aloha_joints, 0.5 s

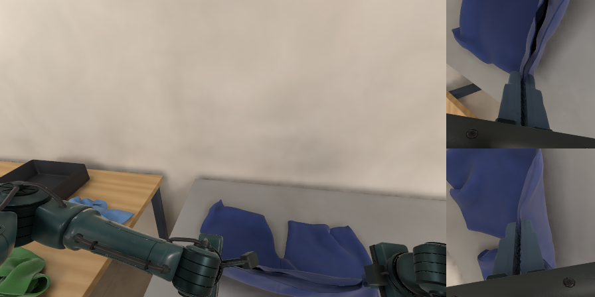R joints 97 64 -123 123 -132 55 -14, 442 -267 345, 45 1 -89, -89 0 -45, 4. L joints 76 32 -105 122 30 -82 11, 436 82 343, 60 -1 -80, -80 -1 -60, 3. Torso joints 501. Base. Head 9 29. Camera 119 14 831, 87 13 -48, 15 -99 0
[1.326, 0.554, -1.837, 2.130, 0.524, -1.439, 0.198, 0.03, 1.689, 1.111, -2.153, 2.154, -2.296, 0.965, -0.253, 0.04, 0.501, 0.000, 0.000, 0.000, 0.151, 0.499]

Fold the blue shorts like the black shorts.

[1.196, 0.529, -1.949, 2.167, 0.354, -1.480, 0.325, 0.00, 1.478, 1.153, -2.139, 2.213, -2.494, 0.967, -0.149, 0.06, 0.502, 0.000, 0.000, 0.000, 0.150, 0.499]
